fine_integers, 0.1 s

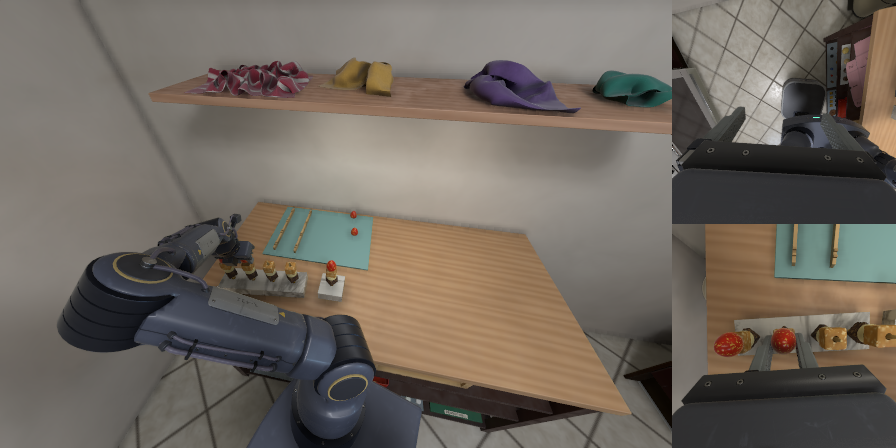R 498 -366 955, 13 -32 -94, -92 -40 0, 31. L 370 247 1284, 0 0 -100, 0 -100 0, 110. Base. Head -64 43. Camera 8 -74 1576, 32 -65 -69, -90 -44 0
49807,-36591,95543,24364,-16031,4261,3094,37036,24700,128434,31406,1,-33,11000,0,0,0,-11190,7564

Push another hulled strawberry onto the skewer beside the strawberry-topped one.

49677,-36550,95386,24400,-16078,4325,4194,37040,24686,128446,31424,1,-31,11000,22,6,-1,-11187,7564
